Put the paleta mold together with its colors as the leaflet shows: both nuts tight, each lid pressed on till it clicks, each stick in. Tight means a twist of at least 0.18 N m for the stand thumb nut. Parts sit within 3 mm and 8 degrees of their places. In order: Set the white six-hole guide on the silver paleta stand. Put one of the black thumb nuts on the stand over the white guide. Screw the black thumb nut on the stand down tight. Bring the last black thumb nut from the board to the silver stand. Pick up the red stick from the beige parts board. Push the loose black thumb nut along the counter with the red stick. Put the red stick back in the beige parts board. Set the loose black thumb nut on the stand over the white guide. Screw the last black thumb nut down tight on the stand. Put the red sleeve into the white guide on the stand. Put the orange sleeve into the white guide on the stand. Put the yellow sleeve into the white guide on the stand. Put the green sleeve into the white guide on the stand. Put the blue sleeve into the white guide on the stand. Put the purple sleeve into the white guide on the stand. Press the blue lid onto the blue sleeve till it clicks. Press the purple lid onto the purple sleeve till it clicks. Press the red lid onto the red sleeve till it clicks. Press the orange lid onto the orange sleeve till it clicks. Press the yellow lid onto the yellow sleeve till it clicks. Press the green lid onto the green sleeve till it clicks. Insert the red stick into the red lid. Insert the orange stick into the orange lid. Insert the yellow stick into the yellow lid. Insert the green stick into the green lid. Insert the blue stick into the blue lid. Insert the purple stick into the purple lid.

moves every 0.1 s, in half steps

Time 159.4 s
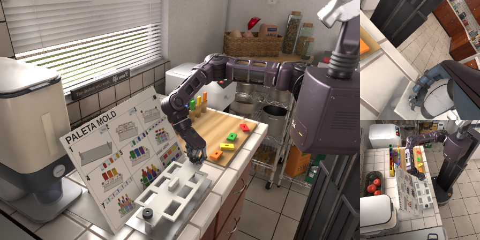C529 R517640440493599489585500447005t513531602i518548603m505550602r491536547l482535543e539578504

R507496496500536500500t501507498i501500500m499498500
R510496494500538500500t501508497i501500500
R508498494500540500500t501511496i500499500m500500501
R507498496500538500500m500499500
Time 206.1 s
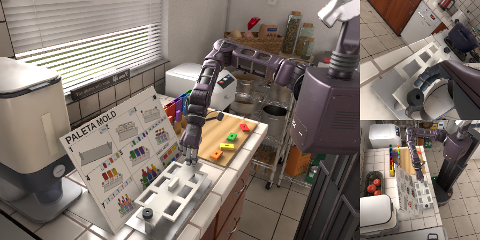C529 R517639439501600500469500405035t513516605i520563605m505564605r491534555l482533549e547568517

hold
hold
R502500499502526500500e505512512
R502500499502554500500t500506499i499497500m500498500
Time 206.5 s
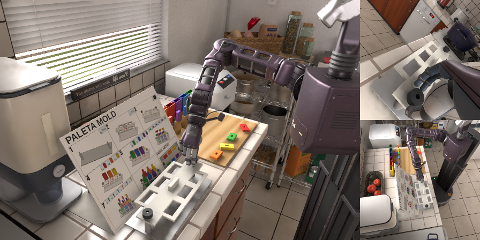C529 R517639439501600501463501407035t513516605i520563605m505564605r491534555l482533549e547568518

R502500499500572500500t500502500i499499500m500499500
R500498498500574502500t501509498i499495499m500496499r500500499l501500499
R499498498500554502500t500503500i500495500m500496500r500499500l501500501
hold
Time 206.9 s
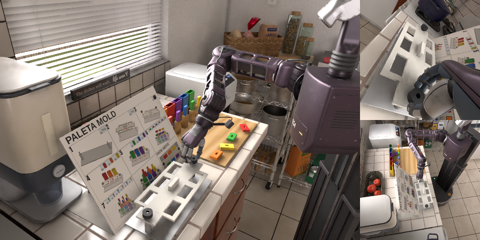C529 R517639440500600501425501433026t513521604i519558605m505560604r491534555l482533549e547575518

Rt500497501i501497501m500497501
Ri500495500m500496500
Ri500494500m500496500
R502500499500502500500i500498500m500495500
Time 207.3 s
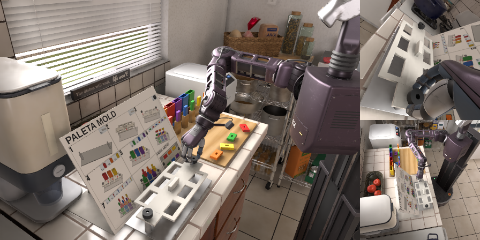C529 R517639439500600500424501435025t512518605i520555606m505556605r491533556l482533550e547575518

R502500499500532500500
R502500500500574500500t500505499i499496499m500499500
R502500499500600500500t501514497i499492498m500496498r500501498l500500498e461504441
R502500499500606500500t502521494i498488496m500492496r500500497e451450409
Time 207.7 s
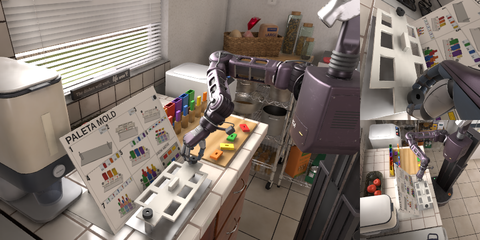C529 R517639439501600500404501472022t512520604i520554606m505555606r491534555l482533550e543578512

R503502497502606500500t502521493i498487495m500489495e450394372
R502500499502606500500t503520494r500500498l501500498e466376349
R502498500504608501500i498488496r500500498e486392352
R503498503504608499500r500500498l501500498e502422362
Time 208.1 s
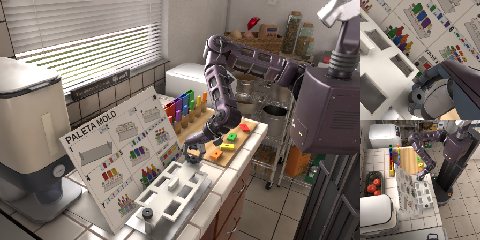C529 R517639439501600499410501544020t511521604i521553605m506555605r492534552l483533547e536557485

R506498501502610499500r500500498l500500498e511442375
R504498501502608500500e508474409
R504498499502606500500r500500498l500500498e504498433
R506500500502604500500t502517496i498490497m499491497e503504445
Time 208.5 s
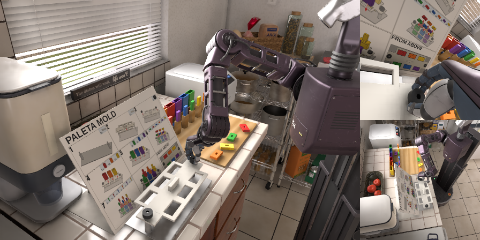C529 R517639440500600500466500594020t513521604i521553605m506555605r492533550l482533545e537551466

R507500498500572500500t501507499i499496499m499496499l501500500
R505498497500532500500t500499500i500501500m500501500r500500501l500500501e502500484
Rt500497500i500502500m501503500
R505500497500498500500t500495500i500504500m501504500
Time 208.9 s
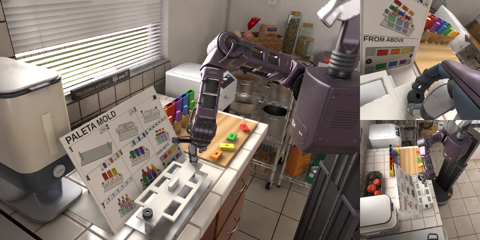C529 R517639440500600500499500600024t513519604i522555606m506557605r492533550l482533545e537551461

R502500499500466500500i499507500m500505500r500500502l500500501e498500516
R500500500500426500500t500499500i499507499m499503500r500500503e495502538
R500498500500400500500i498504499l500500501e498492549
R500498498500392500500i499500500r500501503l500500501e507474537
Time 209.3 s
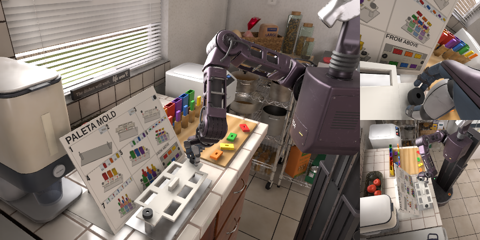C529 R517639440501600500457500590033t513517604i521563605m506561605r492533553l482533546e537550467

R502498499500392500500l500500501
R503498497500394500500l500500501e504488565
R503500497498396500500r500500501l500500501e497522604
R500500500498396500500l500500501e500538622
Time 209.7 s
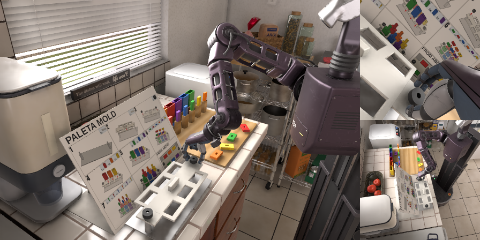C529 R517639439501600501407501536032t513517604i520561606m505561605r492534555l482533548e538548480

R500500500498394501500l500500501e510548632
R500500498498396501500l501500502e522560635
R500500498500396500500e531558621
R500500500500398500500t500504500i500495500m500496500e534536593
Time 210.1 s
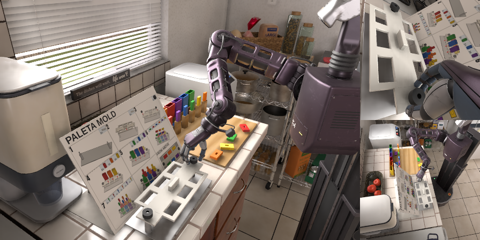C529 R518639439501600501407501462032t513517604i520561606m505561605r492534555l482533549e542559505

R498498500498428501500t500505500i500494500m500495500
Rt500505500i500494500m500495500e512506526
R499500498498494500500t500502500i500494500m500494500
Rt500499500i500493500m500494500
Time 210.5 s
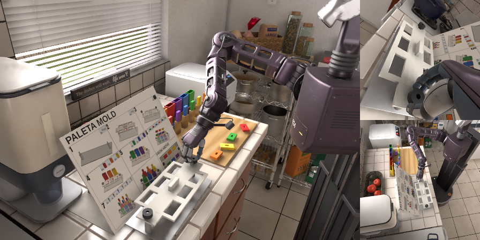C529 R517639439500600500424500435023t513520605i520555606m505556606r492534555l482533550e545561512

R500500498500500500500t500504499i500497499m500498499
R502500499500502500500t501514497i499495498m500496498r500500499l500500499
R502500500500532500500t501522494i498493497m500493496r500500497l500500498
R502500500500574500500t502523493i498490497m499491496e481530477
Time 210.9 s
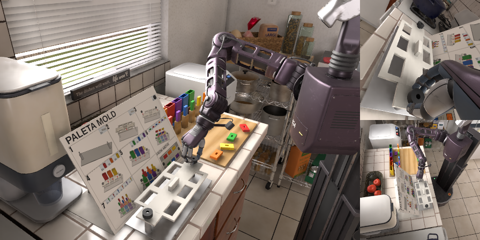C529 R517639439500600500420500440021t513521605i520554606m506555605r492534554l482533549e545562512

R500500498500600500500t502522493i498488496m499489496l500500498
R500500498502606500500r500500498l500500498e462504422
R500500498502606499500r500500498e464462390
R502500499502608500500r500500498l501501498e473430370
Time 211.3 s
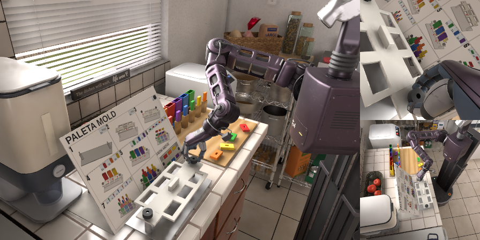C529 R517639439501600500400501509020t513522604i521554606m505555605r492534551l482533546e538562497

R502500499502606500500e489428363
R502500500502606500500r500500498l500500498e503434365
R502500500502606500500e508458386
R502500500502608500500e504492419
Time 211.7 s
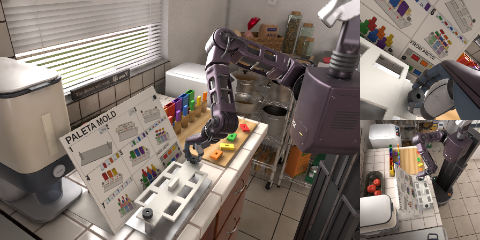C529 R517639440500600500434500575020t513522604i521554606m505555605r492534549l482534544e537550472

R504500499500606500500r500501499l500501499e502506443
R504500499500604500500t502519494i498490497m500491496e504504450
R504500499500572498500t501508498i499496499m500496499l500500499e505500464
R505500497500532498500t500499500i500501500m500501500r500499501l500499501
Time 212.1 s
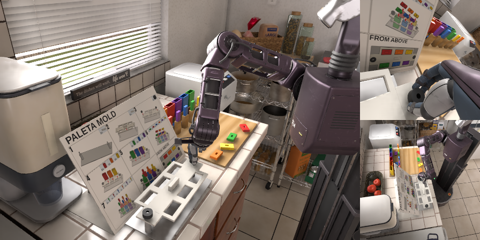C529 R517639440500600500495500600020t513522604i521554606m505555605r492534548l482534543e537551461

Rt500497500i500503500m500503500l500499501
R504500499t500495500i500504500m500504500
Rt500495500i499507500m500505500r500500502l500500501
Rt500498500i499506499r500500503l500499503
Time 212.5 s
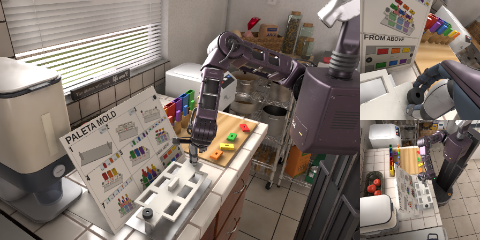C529 R517639440501600500498500600030t513517605i521559606m505560606r492533550l482534544e537551461

Ri499502500m500501500
hold
Ri500499500r500500502l501500501
Rr500500503l501500503
R500498502500500502500
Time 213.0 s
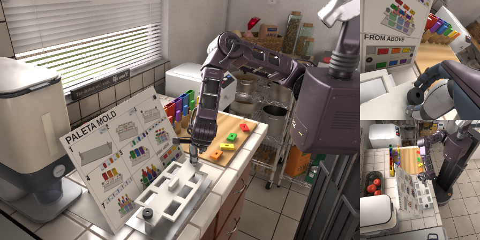C529 R517639440501600500498500600032t513517605i520561605m505561606r492533554l482532548e537551461

R500498502500484502500e499498512
R500498502500446502500e497498530
R500498500500412500500e495498544
R500498498500396500500
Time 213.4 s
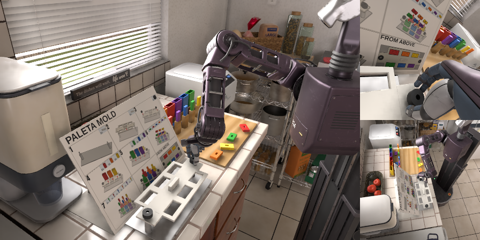C529 R517639440500600500465500594032t513517605i520561605m505561606r492533555l482532550e537550466

R502500499500394500500
R502500499500392502500e507482553
R503498497500394502500e502506583
R500498498500394500500e502528608
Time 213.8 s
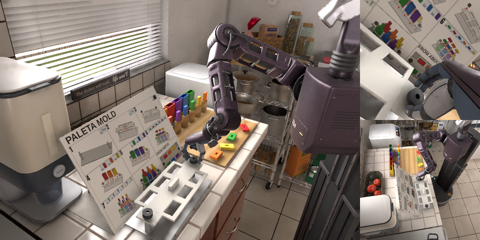C529 R517639440500600500410500543032t513517605i520561605m505561606r492533555l482532550e538548478

R500500500500396500500e510532618
R500500500500394500500e520544627
R502500499500394500500e529558631
R500498498498394501500e536558618
